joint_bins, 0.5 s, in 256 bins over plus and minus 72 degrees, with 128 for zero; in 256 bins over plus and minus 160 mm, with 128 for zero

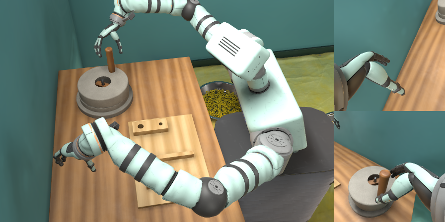R joints 87 90 -47 85 143 -73 33, 624 -307 172, -10 55 -83, 97 24 4, 69, tips 13 -1 105, 18 80 105, 4 80 105. L joints 122 69 -73 72 121 -86 36, 698 235 210, 0 0 -100, -93 37 0, 80, tips 13 7 104, 18 -86 105, 3 -86 105. Torso joints 80. Base. Camera 501 785 1012, -6 -67 -74, -100 9 0

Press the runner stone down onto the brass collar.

148 121 129 99 138 94 134 222 128 128 128 128 128 128 128 128 128 128 128 128 128 128 128 128 254 128 128 128 128 128 128 128 128 128 128 128 128 128
